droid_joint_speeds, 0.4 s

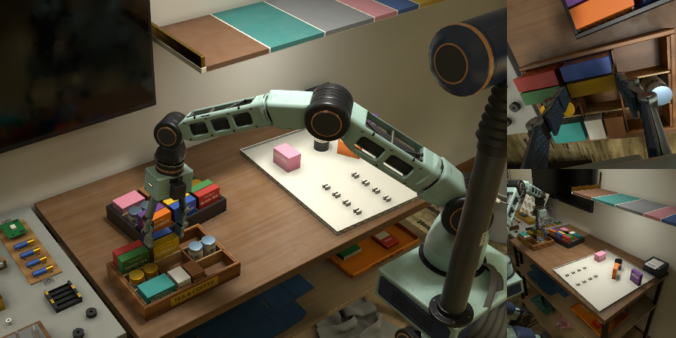R joints -45 53 -5 59 11 64 36, 506 469 101, 0 13 -99, 2 -99 -13, 73. Torso joints 251. Base. Camera -628 1072 1163, 66 -50 -56, -59 -81 3

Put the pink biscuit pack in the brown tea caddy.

[0.05, -0.15, -0.01, 0.09, -0.02, 0.05, -0.05, 0.47, 0.000, 0.000, 0.000, 0.000]
